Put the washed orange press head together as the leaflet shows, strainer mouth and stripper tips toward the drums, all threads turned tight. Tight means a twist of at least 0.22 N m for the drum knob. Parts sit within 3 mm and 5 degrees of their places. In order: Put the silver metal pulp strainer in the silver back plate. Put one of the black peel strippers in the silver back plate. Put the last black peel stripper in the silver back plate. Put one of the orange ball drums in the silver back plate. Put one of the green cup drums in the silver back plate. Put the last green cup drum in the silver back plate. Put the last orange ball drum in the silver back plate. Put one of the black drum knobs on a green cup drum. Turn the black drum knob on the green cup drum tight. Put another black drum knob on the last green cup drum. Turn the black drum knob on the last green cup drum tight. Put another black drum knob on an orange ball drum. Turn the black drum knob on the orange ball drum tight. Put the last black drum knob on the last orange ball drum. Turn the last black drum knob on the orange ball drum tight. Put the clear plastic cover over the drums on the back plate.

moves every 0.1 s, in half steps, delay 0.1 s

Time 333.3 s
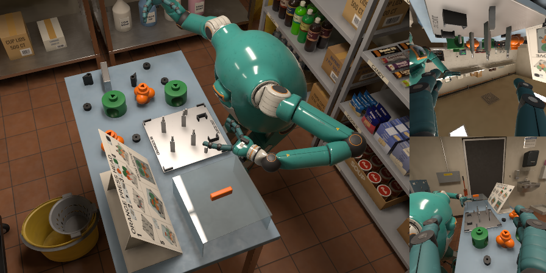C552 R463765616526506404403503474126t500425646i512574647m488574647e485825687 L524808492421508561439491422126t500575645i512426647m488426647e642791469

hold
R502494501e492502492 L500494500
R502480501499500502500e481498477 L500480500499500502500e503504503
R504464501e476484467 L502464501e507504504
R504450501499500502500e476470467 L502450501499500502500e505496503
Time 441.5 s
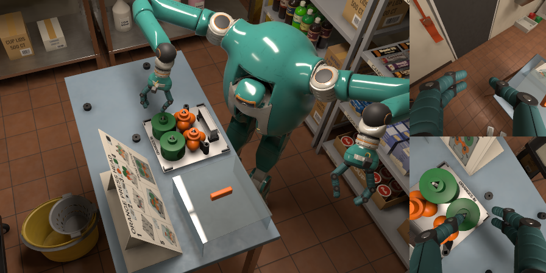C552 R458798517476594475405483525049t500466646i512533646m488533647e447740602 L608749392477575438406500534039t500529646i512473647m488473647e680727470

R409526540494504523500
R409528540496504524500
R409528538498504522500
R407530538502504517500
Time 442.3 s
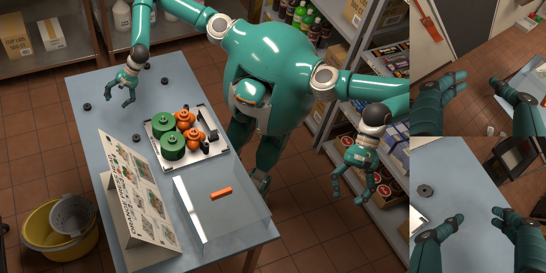C552 R418810535454586477413461529049t500466646i512533646m488533647e453740619 L608749391477575438406500534039t500529646i512473647m488473647e680727470

R408530534516502479500
R412534535517502474500
R420530531516502469500
R429528527514500469500
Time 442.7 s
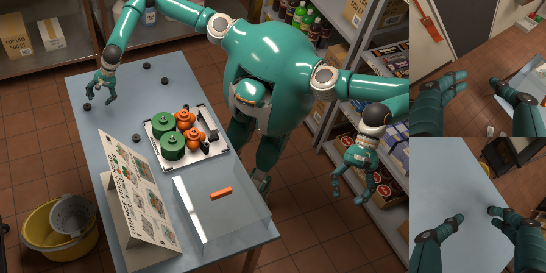C552 R398817543467594489408471527050t500466646i512533646m488533647e450744614 L608749391477575438406500534039t500529646i512473647m488473647e680727470

R439526521512500468500
R448526517510500470500
R464524511509500475500
R477520508506500483500
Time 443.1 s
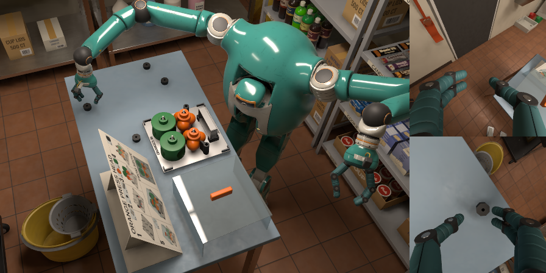C552 R385824548492600497403493525050t500466646i512533646m488533647e444752599 L608749392477575438406500534039t500529646i512473647m488473647e680727470

R488510505504502491500
hold
hold
hold
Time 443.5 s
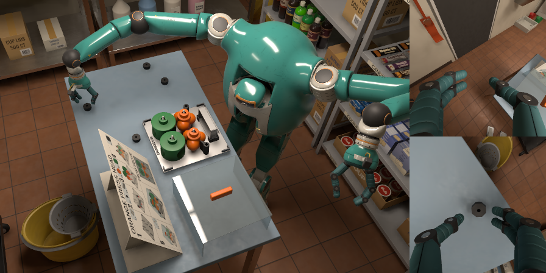C552 R382826549501600500403501525050t500466646i512533646m488533647e443757590 L608749391477575438406500534039t500529646i512473647m488473647e680727470

R498524501499500502500
R497546503
R499550502
R500538500
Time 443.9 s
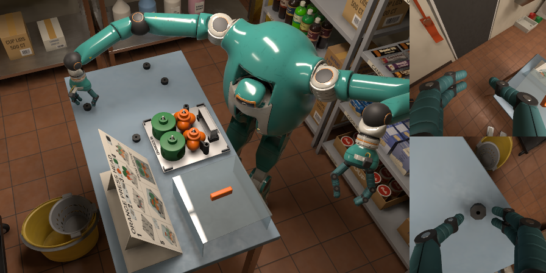C552 R382831550500600500403500525050t500466646i512533646m488533647e443759590 L608749391477575438406500534039t500529646i512473647m488473647e680727470

R500522500
hold
hold
hold
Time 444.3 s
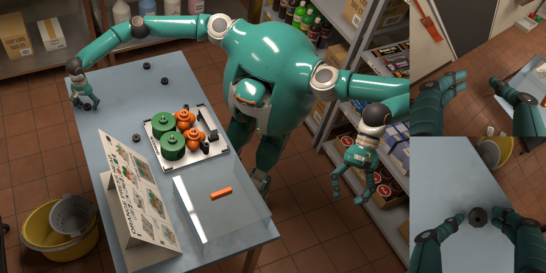C552 R382837550500600500403500525050t500466646i512533646m488533647e443762590 L608749391477575438406500534039t500529646i512473647m488473647e680727470

Rt500509500i500492500m500492500
Rt500512500i500488500m500488500
Rt500512500i500488500m500488500
Rt500506500i500495500m500495500
Rt500501500i500495500m500499500
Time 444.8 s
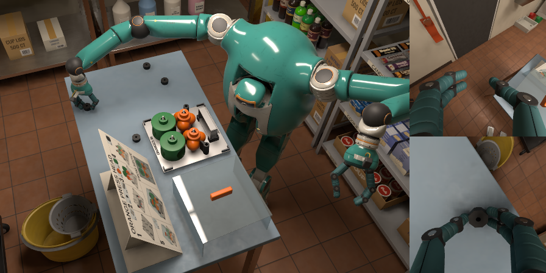C552 R382836550500600500403500525029t500477646i512523647m488523647e443762590 L608749391477575438406500534039t500529646i512473647m488473647e680727470

Rt500507498i500496499m500495499
Rt500513495i500492497m500490497
Rt500518493i500489496m500487496
R500490500499500504500i500488496
R502474499496500509500i500487496m500487496
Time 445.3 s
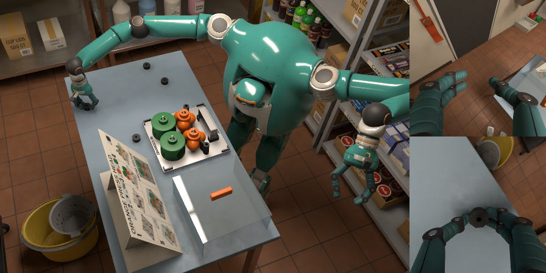C552 R382836550499600500403499525026t500479645i512522646m488522647e443762590 L608749391477575438406500534039t500529646i512473647m488473647e680727470

R507464496494498517500
R512466493491498527500
R520468487487496534500
R528466478487494536500
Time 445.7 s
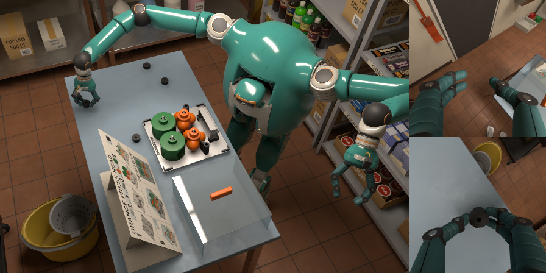C552 R383829548483598495404485525026t500479645i512522646m488522647e444755600 L608749391477575438406500534039t500529646i512473647m488473647e680727470

R542460467487492534500
R553452456486490529500
R559444447487486526500
R565440441491484518500
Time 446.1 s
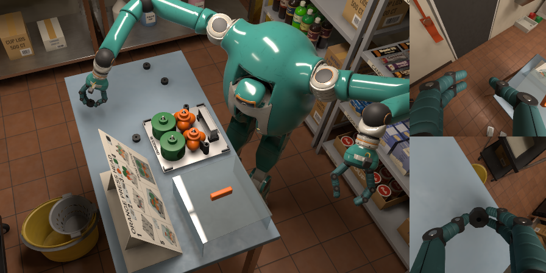C552 R392819540461590484409464521026t500479645i512522646m488522647e449746612 L608749391477575438406500534039t500529646i512473647m488473647e680727470

R568440437495482513500
R568440437496482507500e500482492
R568442439497484505500e498482485
R568444439495486505500
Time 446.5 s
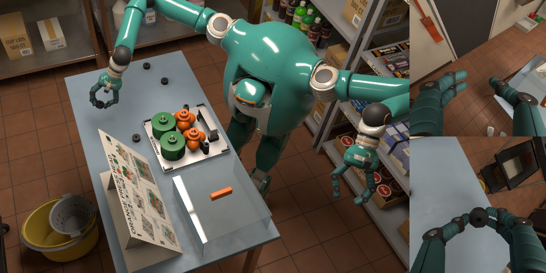C552 R407806527455586474411456511026t500479645i512522646m488522647e450742613 L608749391478575438406500534039t500529646i512473647m488473647e680727470

R560448445494488507500
R546462458494492509500
R528476472496496507500
R513490489
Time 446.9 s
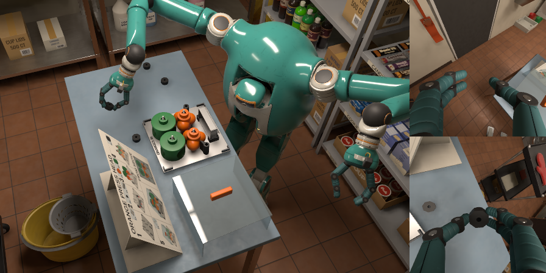C552 R418796516452581467413451507026t500479645i512522646m488522647e449740609 L608749391477575438406500534039t500529646i512473647m488473647e680727470

R503498497500498500500
hold
hold
B500502497
